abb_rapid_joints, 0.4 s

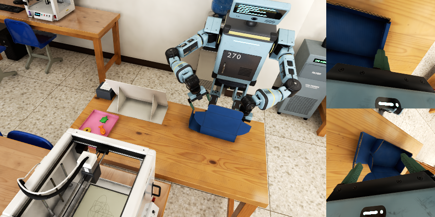R joints 72 45 -68 90 95 -84 6, 459 -201 177, -14 40 -91, -55 73 40, 110. L joints 77 17 -85 75 71 -83 56, 491 72 90, 0 -1 -100, 5 100 -1, 0. Torso joints 516. Base. Camera 1653 -192 1219, -71 -16 -69, -27 96 6
T_ROB_R: MoveAbsJ [71.8,44.7,-67.7,90.5,94.9,-84.1,5.6], vmax, fine, tool0;
T_ROB_R: g_MoveTo 110.0;
T_ROB_L: MoveAbsJ [76.7,16.8,-85.5,75.4,71.4,-82.9,56.2], vmax, fine, tool0;
T_ROB_L: g_MoveTo 0.0;
Set_torso [516.1];
Set_base [0.0,0.0,0.0];

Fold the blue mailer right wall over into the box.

T_ROB_R: MoveAbsJ [64.5,51.5,-62.2,87.9,102.3,-73.1,21.4], vmax, fine, tool0;
T_ROB_L: MoveAbsJ [76.1,16.5,-85.9,74.2,70.9,-82.0,55.8], vmax, fine, tool0;
T_ROB_L: g_MoveTo 0.1;
Set_base [0.1,-0.1,0.0];
